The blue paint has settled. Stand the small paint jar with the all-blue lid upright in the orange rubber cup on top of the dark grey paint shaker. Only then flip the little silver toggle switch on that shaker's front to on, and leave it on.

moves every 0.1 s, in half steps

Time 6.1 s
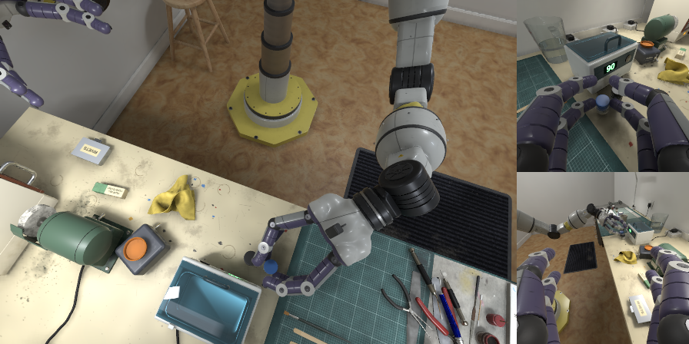C568 R394601364583533456451508413202t529383735i529616735m471616735r471384735e344647491 L508654255420542458454500589024t529525735i529475735m471472735r471528736e623659391

Lt500501500m500504499r500495499
hold
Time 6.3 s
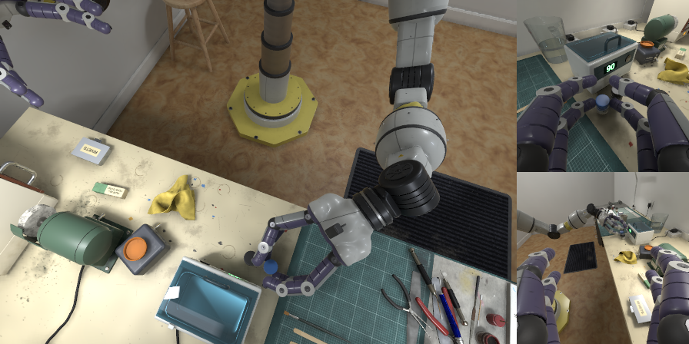C568 R394601364583533456451508413202t529383735i529616735m471616735r471384735e344647491 L508654255420542458454500589025t529525735i529475735m471472735r471528736e623659391

L503492503m500505499r500495498
L509474508r500494498
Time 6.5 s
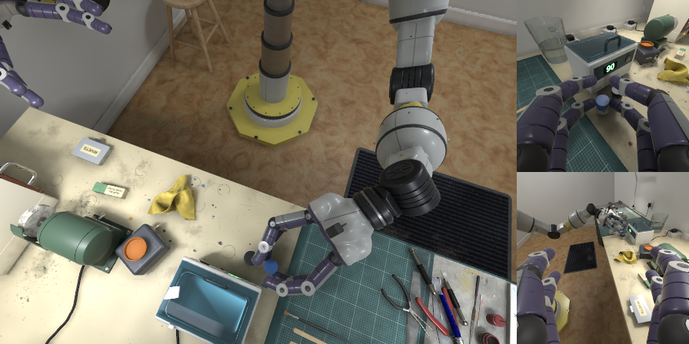C568 R394601364583533456451508413202t529383735i529616735m471616735r471384735e344647491 L508653256420542458453500589026t529526735i529475735m471472736r471527735e623659391

L507450518m500506498
L496428530r500494498e508492494
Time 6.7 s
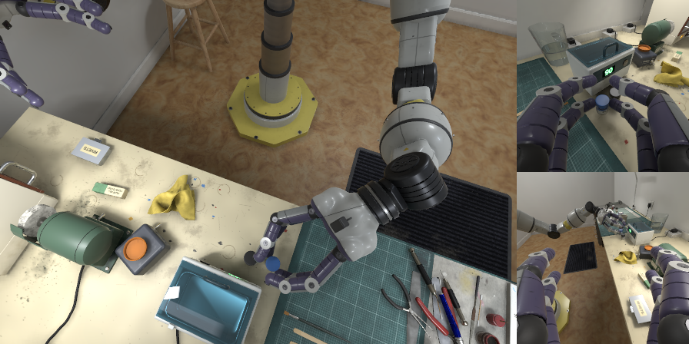C568 R394601364583533456451508413202t529383735i529616735m471616735r471384735e344647491 L509647258420542458453500588026t529526735i529475735m471472735r471527735e625658391

L469426540500498500500m500507498e491496494
L434438544m500507498e469498495
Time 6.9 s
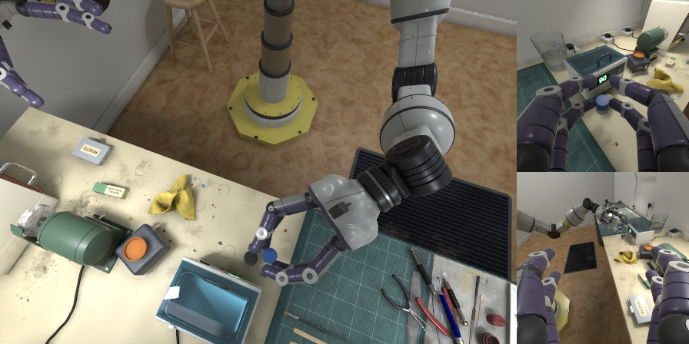C568 R394601364583533456451508413202t529383735i529616735m471616735r471384735e344647491 L507641261420542457452500588026t529526734i529475735m471472735r471527735e624658390

L407454543500498500500m500508498r500493498e450500493
L393460543500498500500e438502492
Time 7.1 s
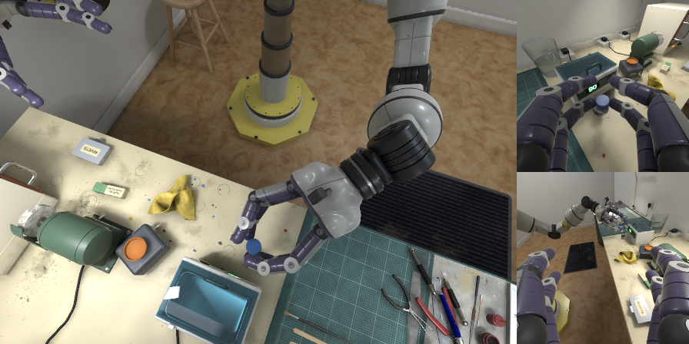C568 R394601364583533456451508413202t529383735i529616735m471616735r471384735e344647491 L495635266421542456451500587026t529526735i529475735m471472735r471527735e620658390

L391466539500496500500m500508497r500493497e432502492
L391470534500496500500m500509497e426498492
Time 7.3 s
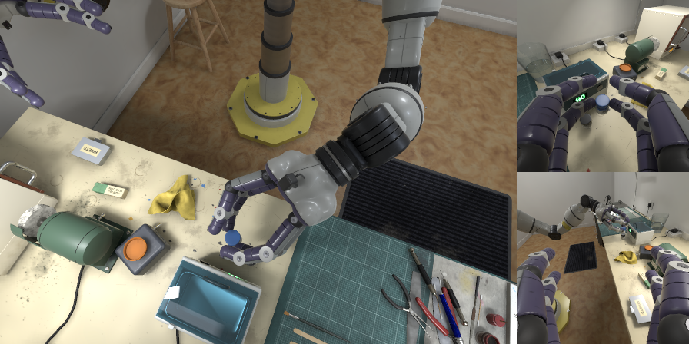C568 R394601364583533456451508413202t529383735i529616735m471616735r471384735e344647491 L484632270422543455450500586026t529526735i529475735m471473735r471527735e612658389

L390476524499496501500r500492497e422492494
L383478517499496501500m500509497e415488492
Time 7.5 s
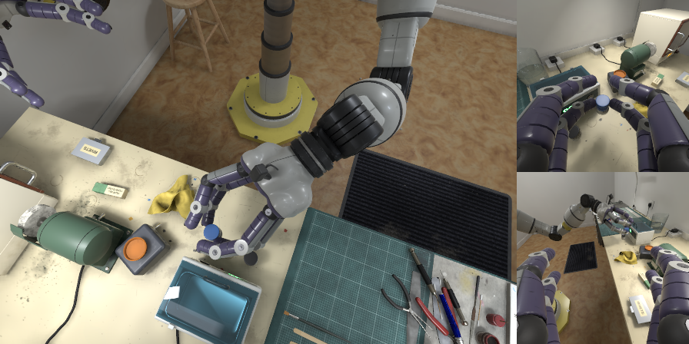C568 R394601364583533456451508413202t529383735i529616735m471616735r471384735e344647491 L473630272422543454449500586026t529526735i529475735m471473735r471527735e604657388

L385486505e412484492
L385490497500496500500r500491497e409478492
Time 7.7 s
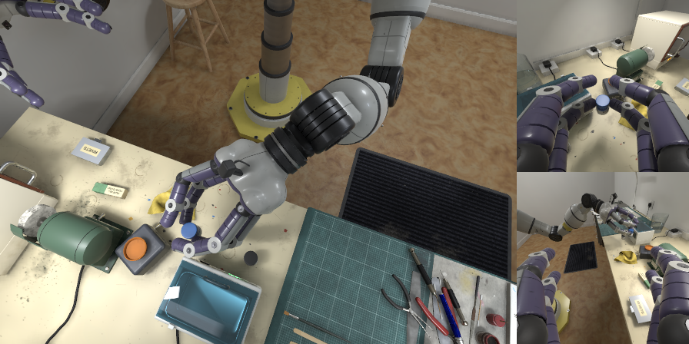C568 R394601364583533456451508413202t529383735i529616735m471616735r471384735e344647491 L464628273423543453448500585026t529526735i529475735m471473735r471527735e596655387

L383494491499494501500e409474492
L384496484497494500500m500510496r500490497e409470495
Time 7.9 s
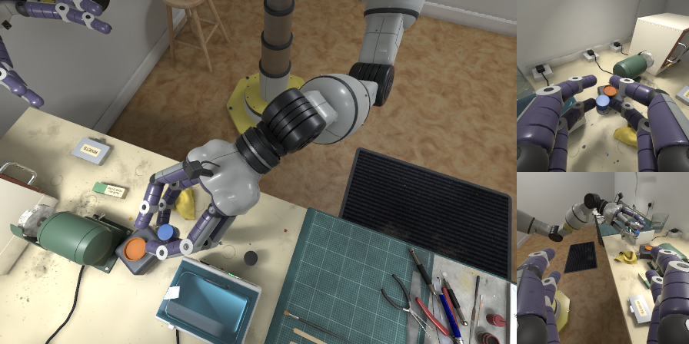C568 R394601364583533456451508413202t529383735i529616735m471616735r471384735e344647491 L449628271424543452446499584026t529526735i529474735m471473735r471527735e586652386

L387504481497494500500e411468497
L398504478499494501500e418466498
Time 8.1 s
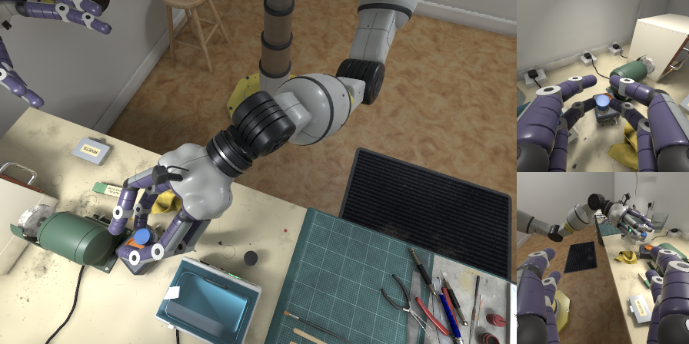C568 R394601364583533456451508413202t529383735i529616735m471616735r471384735e344647491 L440628270424543451446500584026t529526735i529474735m471473735r471527735e577648385

L419510480r500489497e435472501
L450520476499496501500m500510497
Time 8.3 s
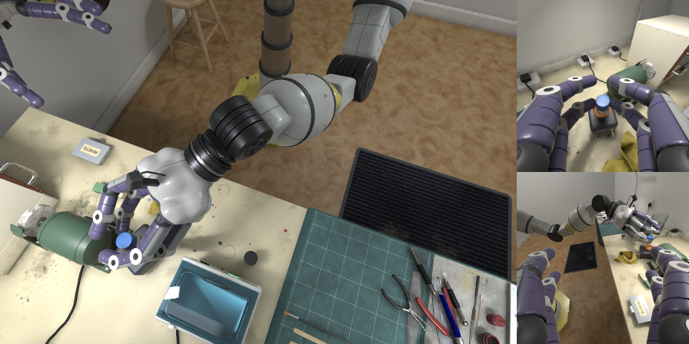C568 R394601364583533456451508413202t529383735i529616735m471616735r471384735e344647491 L429629267425543450445499583026t529526735i529474735m471473734r471527735e569644384

L481522479m500511497
L498514490
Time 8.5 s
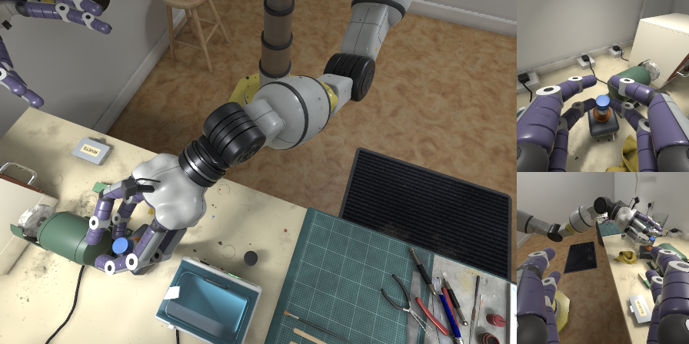C568 R394601364583533456451508413202t529383735i529616735m471616735r471384735e344647491 L428631265425543450444499583026t529526735i529474735m471473735r471527735e567643384

Lr500488497
L503502500
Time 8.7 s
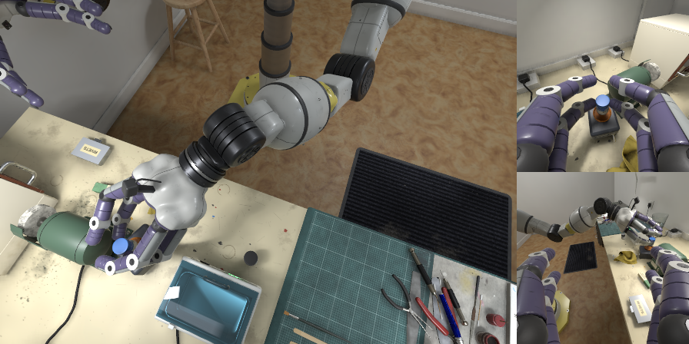C568 R394601364583533456451508413202t529383735i529616735m471616735r471384735e344647491 L428631265425542449444500583026t529526735i529474735m471473735r471527735e567643384

Lm500512496r500488496
Lr500488496
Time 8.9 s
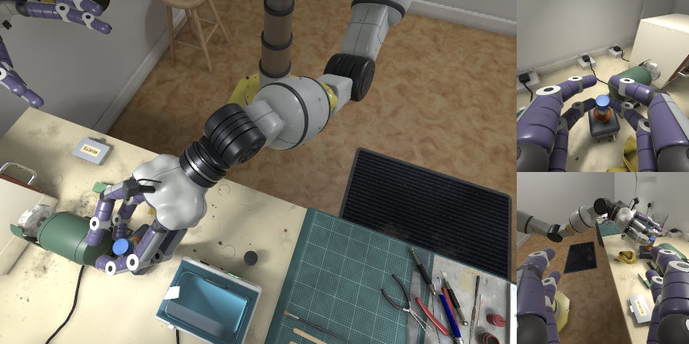C568 R394601364583533456451508413202t529383735i529616735m471616735r471384735e344647491 L428631265425542449444500583026t529526735i529474735m471473735r471527735e567643384

hold
L500502500m500513496
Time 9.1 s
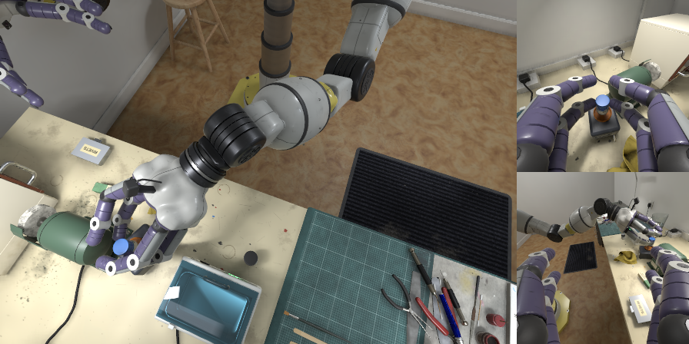C568 R394601364583533456451508413202t529383735i529616735m471616735r471384735e344647491 L428631265425542449444500583026t529526735i529474735m471473735r471527735e567644384

L500512500r500487496
L499524501
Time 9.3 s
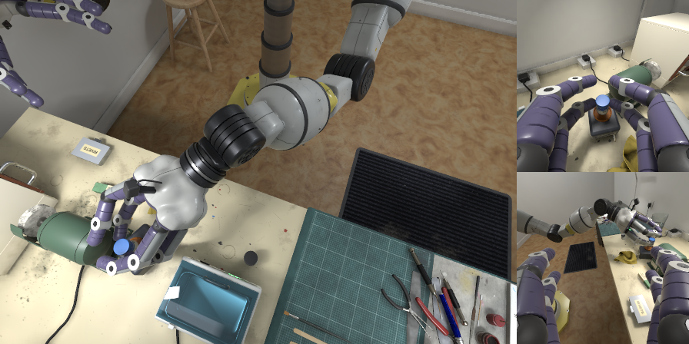C568 R394601364583533456451508413202t529383735i529616735m471616735r471384735e344647491 L428633265425542449444500583026t529526735i529474735m471473735r471527735e567644385

L500526500r500487495
L500522500m500514496
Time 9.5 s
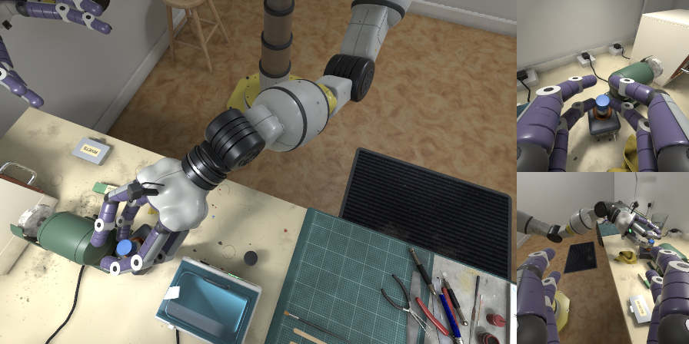C568 R394601364583533456451508413202t529383735i529616735m471616735r471384735e344647491 L428635265425542449444500583026t529526735i529474735m471473735r471527735e568645385

L500516500
L499516501m500515495r500487495
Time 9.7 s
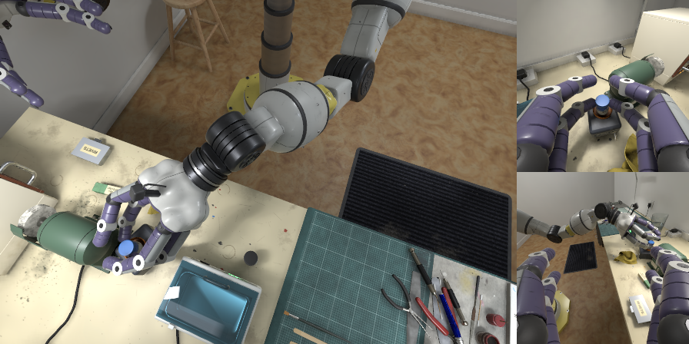C568 R394601364583533456451508413202t529383735i529616735m471616735r471384735e344647491 L428637265425542449444500583026t529526735i529474735m471473735r471526735e568646386

hold
Lt500506500i500494500m500509495r500493496
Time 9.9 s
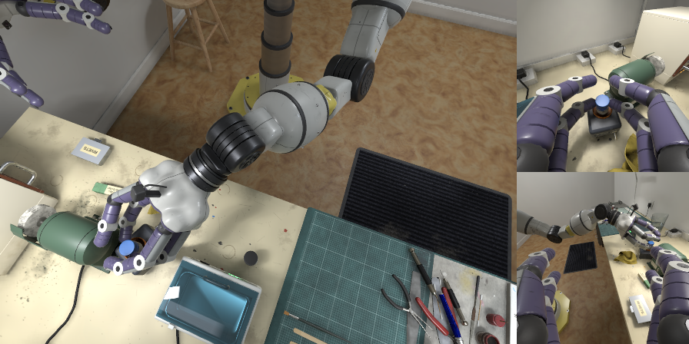C568 R394601364583533456451508413202t529383735i529616735m471616735r471384735e344647491 L428638265425542449444500583026t529526735i529474735m471473735r471526734e568646386

Lt500510500i500490500m500504496r500498497
Lt500508500m500502496r500500497
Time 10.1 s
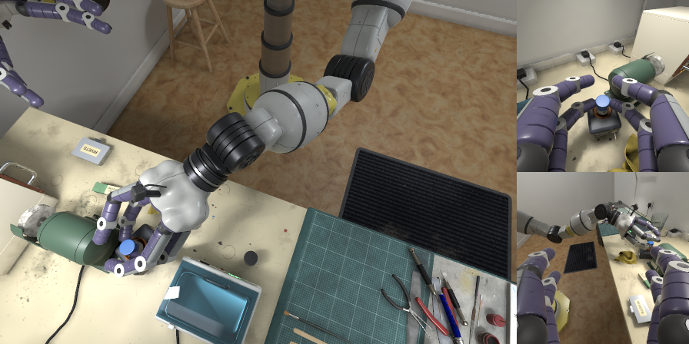C568 R394601364583533456451508413202t529383735i529616735m471616735r471384735e344647491 L428638265425542449444500583040t529533735i529468735m471473733r471528733e568646386

L500502500m500501497r500500498
Lm500499499r500501499
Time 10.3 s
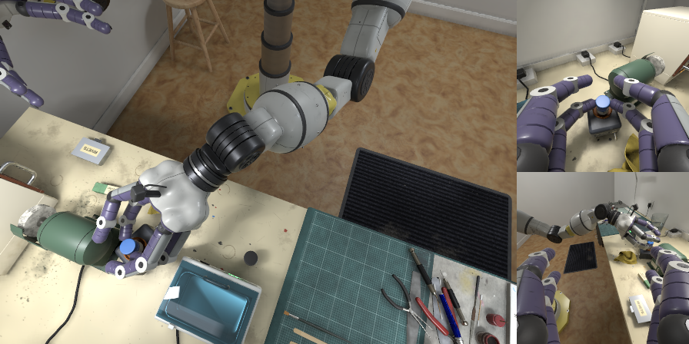C568 R394601364583533456451508413202t529383735i529616735m471616735r471384735e344647491 L428638265425542449444500583045t529535735i529465735m471472732r471529732e568646386

Lm500498500r500502500
Lm500497501r500503501
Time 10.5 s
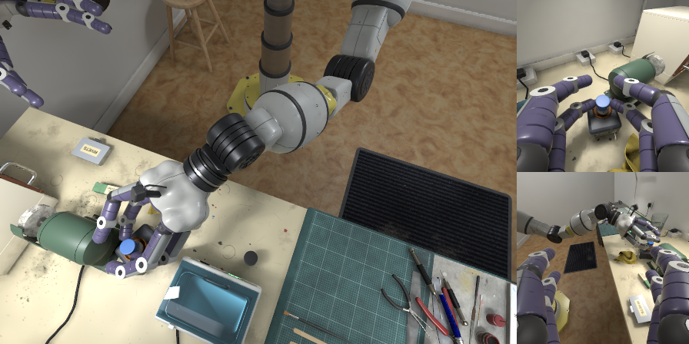C568 R394601364583533456451508413202t529383735i529616735m471616735r471384735e344647491 L428638265425542449444500583045t529535735i529465735m471471732r471530732e568646386

Lm500496502r500504502
Lm500495502r500505502
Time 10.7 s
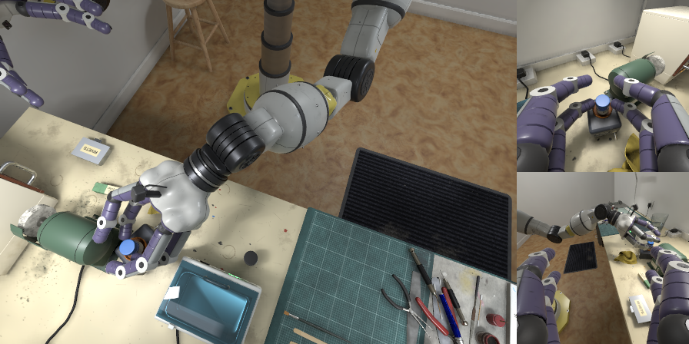C568 R394601364583533456451508413202t529383735i529616735m471616735r471384735e344647491 L428638265425542449444500583045t529535735i529465735m471469733r471531733e568646386

Lm500496502
hold
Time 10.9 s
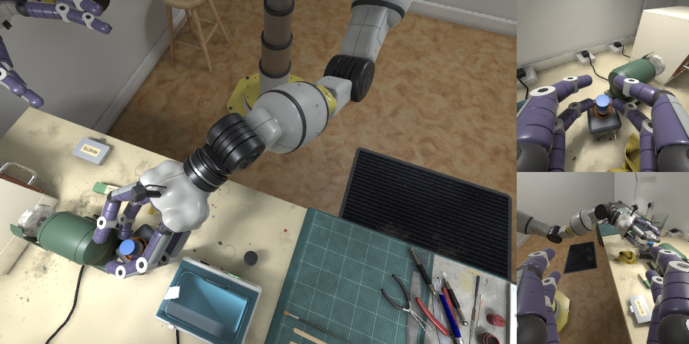C568 R394601364583533456451508413202t529383735i529616735m471616735r471384735e344647491 L428638265425542449444500583045t529535735i529465735m471466734r471534734e568646386

hold
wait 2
L499498501
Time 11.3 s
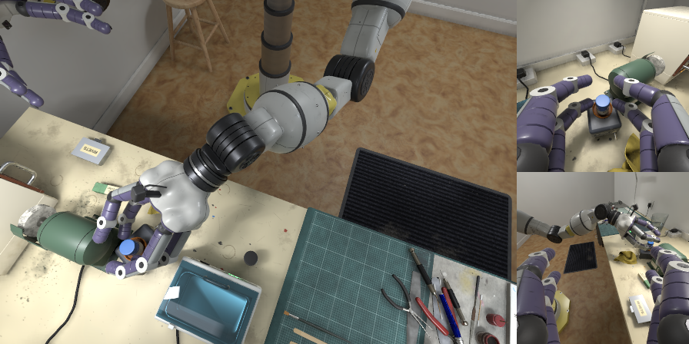C568 R394601364583533456451508413202t529383735i529616735m471616735r471384735e344647491 L428638265425542449444500583045t529535735i529465735m471465734r471535734e568646386

hold
hold
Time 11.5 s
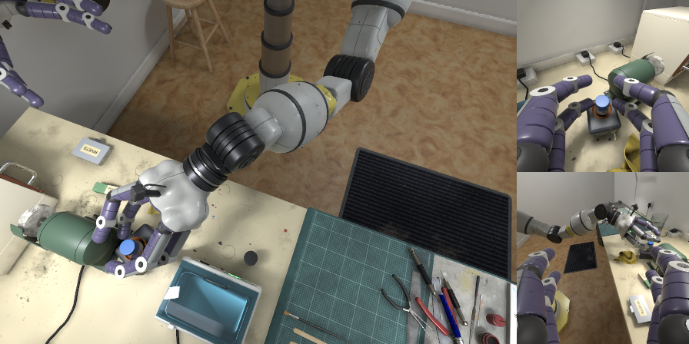C568 R394601364583533456451508413202t529383735i529616735m471616735r471384735e344647491 L428638265425542449444500583045t529535735i529465735m471465734r471535734e568646386

hold
L511494506
L521486515
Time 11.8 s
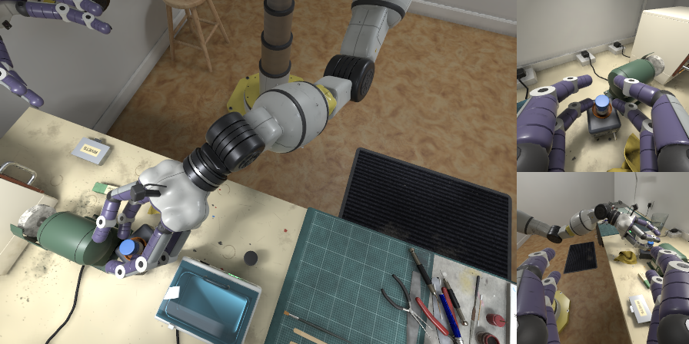C568 R394601364583533456451508413202t529383735i529616735m471616735r471384735e344647491 L428638265425542449444500583045t529535735i529465735m471465734r471535734e569646386

L536478527501500496500e518518507
L537482536504500493500
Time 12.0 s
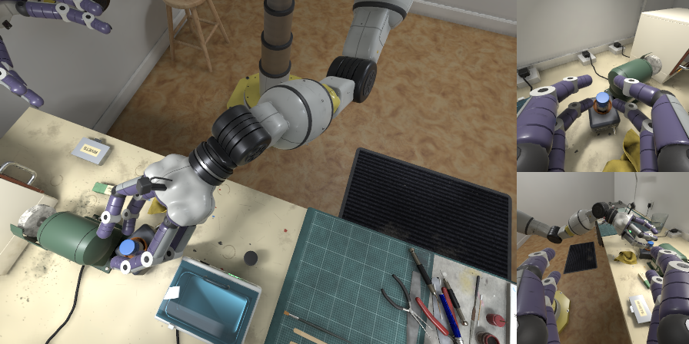C568 R394601364583533456451508413202t529383735i529616735m471616735r471384735e344647491 L432635268426543449443500582045t529535735i529465735m471465734r471535734e571648387

L526496542510498487500
L515514545515496481500
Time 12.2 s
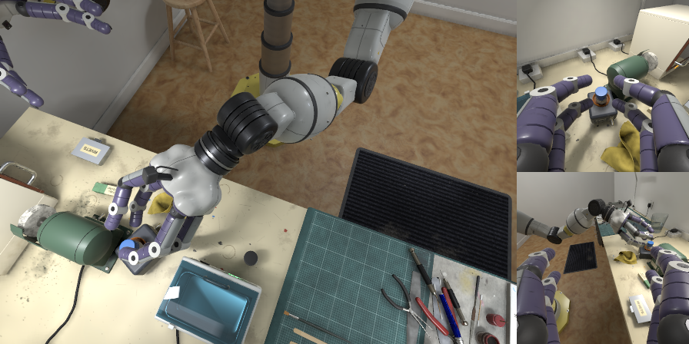C568 R394601364583533456451508413202t529383735i529616735m471616735r471384735e344647491 L436635272428546449443500582045t529535735i529465735m471465734r471535734e573650387

L502536549517496480500e508482483
L499552550513496484500t500494500i500506500m500506500r500495501e520496491
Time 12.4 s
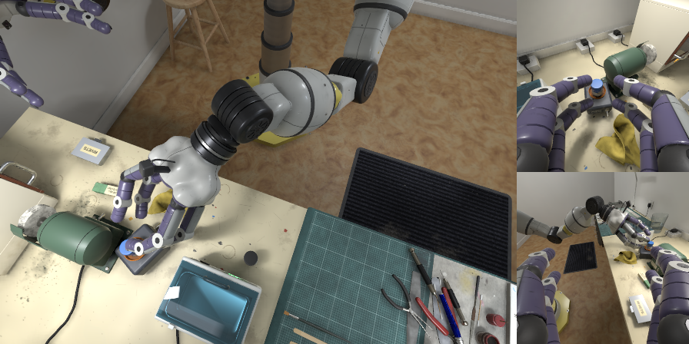C568 R394601364583533456451508413202t529383735i529616735m471616735r471384735e344647491 L436637276431552450442500581045t529535735i529465735m471465734r471535734e573649386

L503550537500496500500t500488500i500513500m500512500r500489501e531530517
L503538523489498514500t500488500i500513500m500512500r500488500e536558541
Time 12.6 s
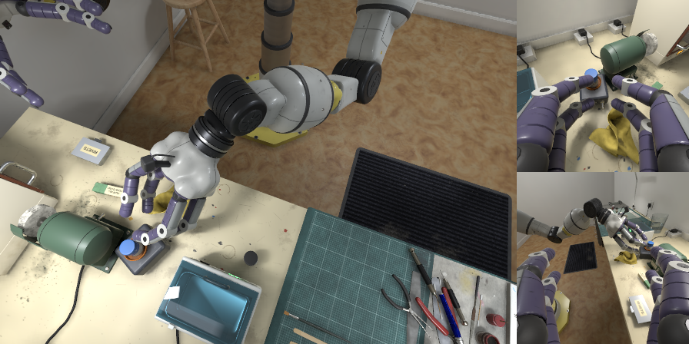C568 R394601364583533456451508413202t529383735i529616735m471616735r471384735e344647491 L436642281434556450440500580038t529531735i529468735m471468735r471533735e576651388

L506528508485500521500t500498499i500504499m500503499r500496499e537564548
L507522504485500521500t500491497i500513495m500513496r500486495
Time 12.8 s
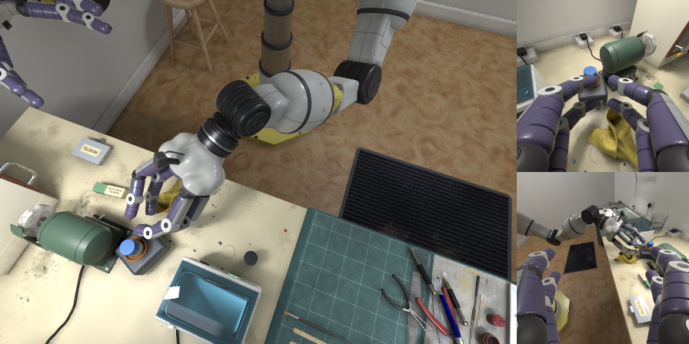C568 R394601364583533456451508413202t529383735i529616735m471616735r471384735e344647491 L437646283431548446439501579021t529524734i529477735m471476734r471524735e579658393

L504512504489500517500t500497500i500505499m500504499r500495499
L503508503492500511500t500490497i500515495m500514495r500486495
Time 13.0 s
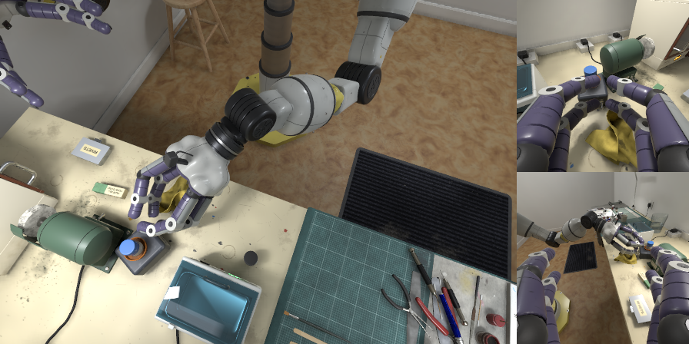C568 R394601364583533456451508413202t529383735i529616735m471616735r471384735e344647491 L437647283428541444439500579010t529519733i529483732m471483732r471517732e582662396

L501504501t500485494i500521491m500521491r500480491
L501504501497500503500t500499500i500500501m500500501r500500501
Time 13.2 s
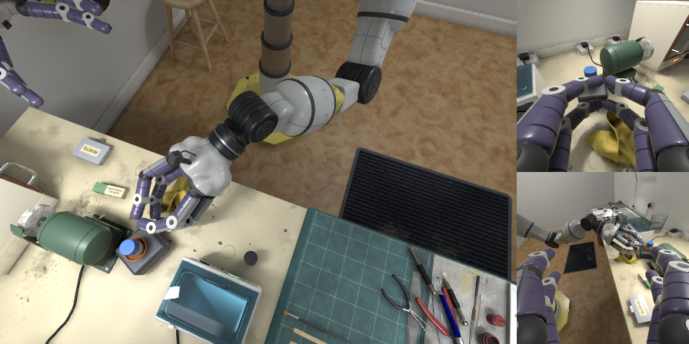C568 R394601364583533456451508413202t529383735i529616735m471616735r471384735e344647491 L437647283427538443439500579002t529516732i529488730m471487730r471513730e583664398

Lt500507504i500488506m500490505r500510505
hold
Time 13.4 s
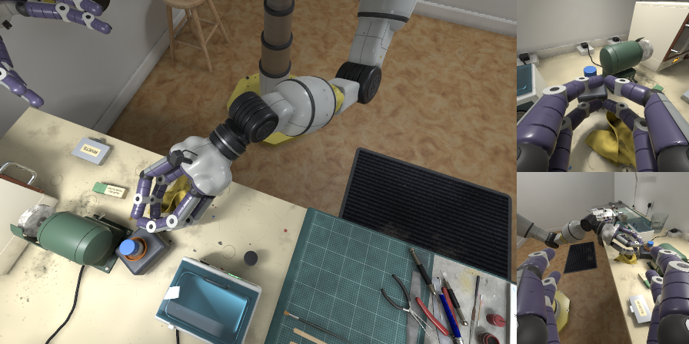C568 R394601364583533456451508413202t529383735i529616735m471616735r471384735e344647491 L437647283427537443439500579000t529515732i529489731m471488731r471513731e583664398

L500502497t500507501i500490502m500491502r500509502
L499512496t500505500r500505501
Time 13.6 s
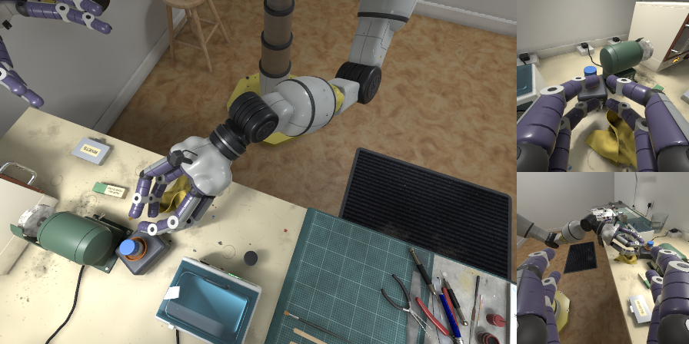C568 R394601364583533456451508413202t529383735i529616735m471616735r471384735e344647491 L437647283427537443439500579015t529521734i529480735m471480734r471521734e583664398

L499522496
L497530497
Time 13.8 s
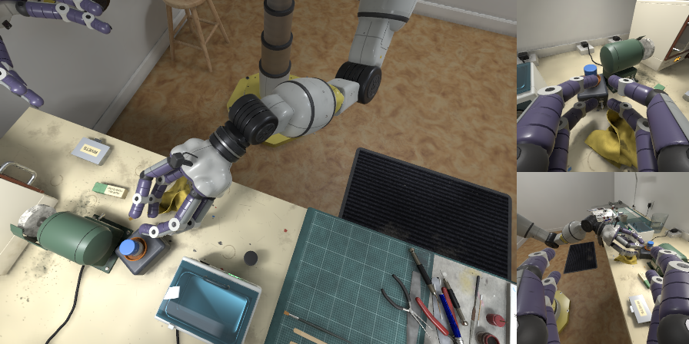C568 R394601364583533456451508413202t529383735i529616735m471616735r471384735e344647491 L437649283427538443439500579021t529524734i529477734m471477734r471523735e583664398

L497526497
L499518499
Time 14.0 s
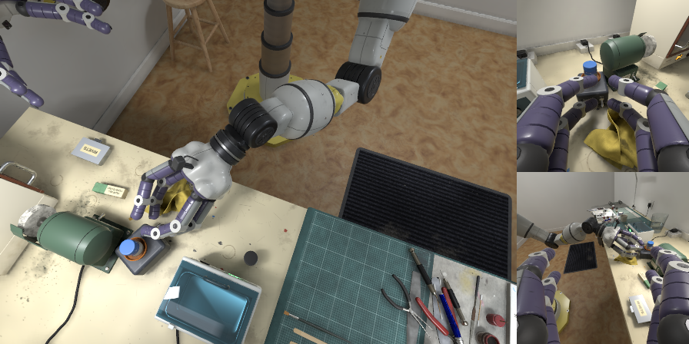C568 R394601364583533456451508413202t529383735i529616735m471616735r471384735e344647491 L437652282427537443439500579022t529524734i529477734m471477734r471523735e584665399

hold
hold
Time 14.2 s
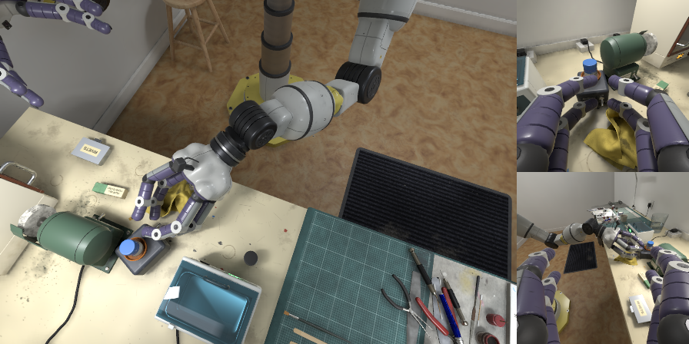C568 R394601364583533456451508413202t529383735i529616735m471616735r471384735e344647491 L437653282427537443439500579022t529524734i529477734m471477734r471523735e584665399

hold
hold
L499510499500502500500
